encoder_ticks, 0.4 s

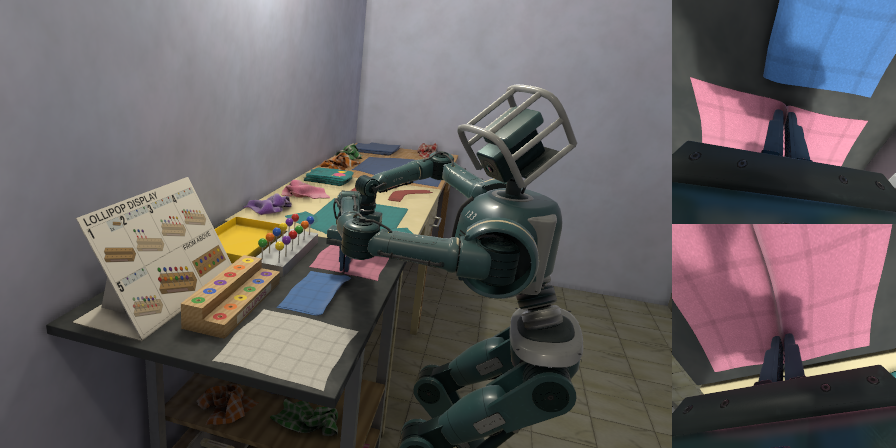R joints 107 49 -111 102 -81 80 -39, 464 -239 14, 0 -1 -100, 100 -1 0, 4. L joints 91 6 -90 79 91 -89 -17, 467 -41 14, 0 -1 -100, 100 0 0, 4. Torso joints 242. Base. Camera 96 1386 659, 26 -91 -33, -95 -30 7
3262,2608,783,3210,1122,2956,1602,4,3080,2117,1023,2946,3083,1030,1851,4,242,0,0,2048

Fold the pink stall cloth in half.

3258,2608,782,3209,1120,2953,1601,0,3076,2118,1021,2946,3080,1033,1851,0,242,0,0,2048
